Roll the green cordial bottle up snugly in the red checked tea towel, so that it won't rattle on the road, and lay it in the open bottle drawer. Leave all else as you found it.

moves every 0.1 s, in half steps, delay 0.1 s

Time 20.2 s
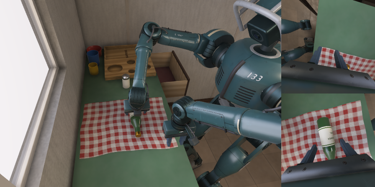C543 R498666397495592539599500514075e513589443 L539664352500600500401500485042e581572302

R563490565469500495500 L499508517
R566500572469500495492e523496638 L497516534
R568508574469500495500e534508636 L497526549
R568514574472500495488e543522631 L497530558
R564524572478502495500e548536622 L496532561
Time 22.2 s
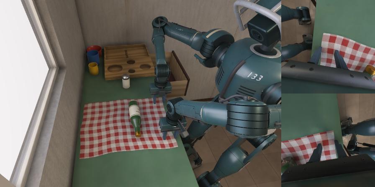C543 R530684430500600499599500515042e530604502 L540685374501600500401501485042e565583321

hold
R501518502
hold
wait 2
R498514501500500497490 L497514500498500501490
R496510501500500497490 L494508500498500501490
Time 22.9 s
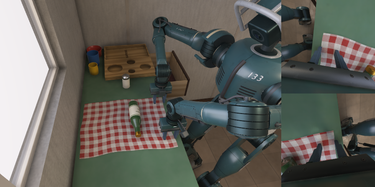C543 R530684430500600499599500515042e530605502 L540685374501600500401501485042e565584321

R494510500500500497490 L492508499500500503490
R493510501500500497490 L487508498500500503490
R493510501500500497490 L486508496500500503490
R493510501500500497490 L486508496498500501490
R493510501502500499490 L486508496498500501490
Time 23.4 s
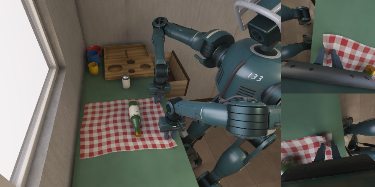C543 R528684430500600499599500515019e530605502 L539685374501600500401501485023e565584321

R494510500502500499493 L486508496498500501492
R493510501500502500495 L486508496500500503493
hold
R491510502 L492508496498500501495
R491508502 L490506498
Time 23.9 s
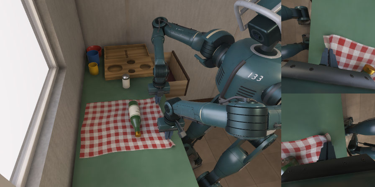C543 R527684430501600499599500515003e530604501 L537685374501600500401501485004e565585321

R491500502500500500500 L492496496
R491490502 L495488497
R496490501 L499488498
hold
R501498502
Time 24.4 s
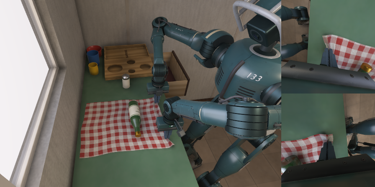C543 R526683430501600499599499515002e530604502 L536683374500600500401500485002e565583321

hold
R501500502502500499500 L502500499502500499500
R515500503502500493500 L518500500502500493500
R532498507503500485500 L537498503501500486500
R542496509503500482500 L546498505501500483500
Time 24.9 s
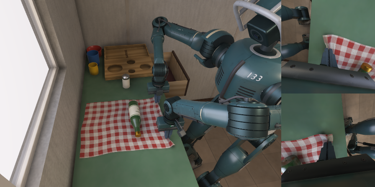C543 R527682430503600499599498515002e530604502 L538683374502600501401502485002e566584320

R542496509503500482500 L549498505502500480500
R545498509504500480500 L549498503502500480500
R545498509504500480500 L549498503502500480500e500504494
R543496511504500480500 L551498504502500480500
R543496511504500480500 L552498503502500480500
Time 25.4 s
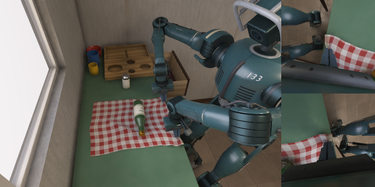C543 R539681432520598501597480515002e531605503 L551682375519598503403519485002e566585317

R545496509504500480500 L551496501502500480500
R542496509503502482500 L545496501502500480500
R526498509502502487500 L531498500
R511500507
L505502496497502497500
